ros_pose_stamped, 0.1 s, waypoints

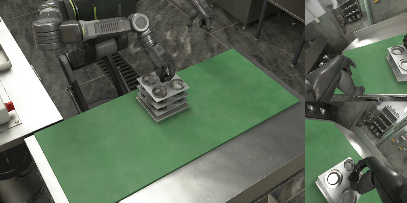R 488 14 174, 0 0 -100, 94 35 0, 28, tips 14 25 124, 24 69 125, 7 68 125, -10 40 60, -21 40 54. L 399 246 223, 7 -19 -98, -94 -34 0, 44, tips 15 -6 124, 15 -87 125, 6 -43 74, -10 -40 66, -21 -39 59. Base. Camera 1326 -574 1079, -58 38 -72, 54 84 1
right_pose: {position: {x: 0.4882, y: 0.0140, z: 0.1740}, orientation: {x: -0.570, y: -0.821, z: 0.001, w: 0.002}}
right_gripper: {position: 0.0285}
right_thumb: {thumb_x: 0.0141, thumb_y: 0.0250, thumb_z: 0.1241}
right_index: {index_x: 0.0241, index_y: 0.0685, index_z: 0.1254}
right_middle: {middle_x: 0.0067, middle_y: 0.0683, middle_z: 0.1251}
right_ring: {ring_x: -0.0100, ring_y: 0.0400, ring_z: 0.0600}
right_little: {little_x: -0.0211, little_y: 0.0399, little_z: 0.0543}
left_pose: {position: {x: 0.3987, y: 0.2456, z: 0.2232}, orientation: {x: 0.813, y: -0.573, z: 0.085, w: 0.059}}
left_gripper: {position: 0.0441}
left_thumb: {thumb_x: 0.0147, thumb_y: -0.0060, thumb_z: 0.1241}
left_index: {index_x: 0.0149, index_y: -0.0869, index_z: 0.1253}
left_middle: {middle_x: 0.0064, middle_y: -0.0433, middle_z: 0.0739}
left_ring: {ring_x: -0.0100, ring_y: -0.0398, ring_z: 0.0658}
left_little: {little_x: -0.0213, little_y: -0.0385, little_z: 0.0592}
base: {forward: 0.0000, left: 0.0000, turn_left: 0.000}

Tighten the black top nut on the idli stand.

right_pose: {position: {x: 0.4887, y: 0.0136, z: 0.1738}, orientation: {x: -0.823, y: -0.568, z: 0.000, w: -0.001}}
right_gripper: {position: 0.0134}
right_thumb: {thumb_x: 0.0161, thumb_y: 0.0430, thumb_z: 0.1191}
right_index: {index_x: 0.0226, index_y: 0.0615, index_z: 0.1234}
right_middle: {middle_x: 0.0057, middle_y: 0.0593, middle_z: 0.1221}
right_ring: {ring_x: -0.0100, ring_y: 0.0410, ring_z: 0.0570}
right_little: {little_x: -0.0212, little_y: 0.0409, little_z: 0.0523}
left_pose: {position: {x: 0.3995, y: 0.2458, z: 0.2227}, orientation: {x: 0.813, y: -0.575, z: 0.079, w: 0.057}}
left_gripper: {position: 0.0431}
left_thumb: {thumb_x: 0.0157, thumb_y: -0.0066, thumb_z: 0.1241}
left_index: {index_x: 0.0149, index_y: -0.0867, index_z: 0.1253}
left_middle: {middle_x: 0.0065, middle_y: -0.0434, middle_z: 0.0727}
left_ring: {ring_x: -0.0100, ring_y: -0.0397, ring_z: 0.0654}
left_little: {little_x: -0.0209, little_y: -0.0386, little_z: 0.0586}
base: {forward: 0.0005, left: -0.0003, turn_left: 0.001}
